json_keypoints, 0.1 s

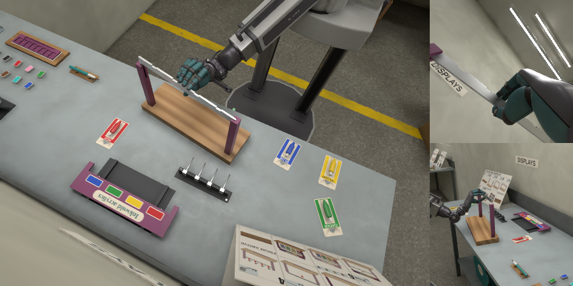R 648 -190 243, 100 -7 3, -2 11 99, 17, tips 14 29 123, 21 61 122, 4 62 123, -12 61 119, -28 59 108. Base. Camera 1036 84 820, -42 -19 -89, -49 87 5
{"arm": {"points": [528.4, -181.3, 240.0, 648.4, -192.0, 224.9, 647.6, -187.8, 261.9], "thumb": [14.2, 29.1, 122.6], "index": [21.3, 61.0, 122.5], "middle": [4.5, 61.8, 122.7], "ring": [-12.5, 61.0, 119.5], "little": [-27.8, 58.9, 107.7]}, "base": [0.0, 0.0, 0.000]}

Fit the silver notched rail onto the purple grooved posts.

{"arm": {"points": [528.5, -180.1, 234.2, 648.4, -189.9, 226.6, 647.9, -187.6, 248.8], "thumb": [16.2, 49.1, 115.6], "index": [21.2, 52.2, 120.6], "middle": [4.7, 58.1, 121.4], "ring": [-12.4, 58.0, 118.7]}, "base": [-0.1, 0.2, 0.000]}
